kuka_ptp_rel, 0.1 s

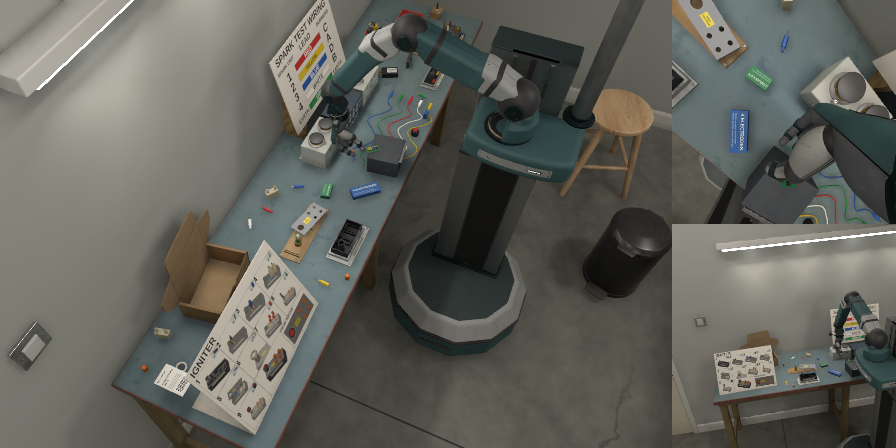R joints 88 62 86 47 -1, 92 -448 122, -4 78 -63, 4 -62 -78, 19, tips 15 23 124, 16 71 126, 6 44 74. Torso joints 791. Base. Camera 1341 42 1614, -52 -24 -82, -41 91 0

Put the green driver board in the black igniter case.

PTP_REL {A1 1.96, A2 2.06, A3 -3.30, A4 3.48, A5 0.00}
GRIP(18.5)
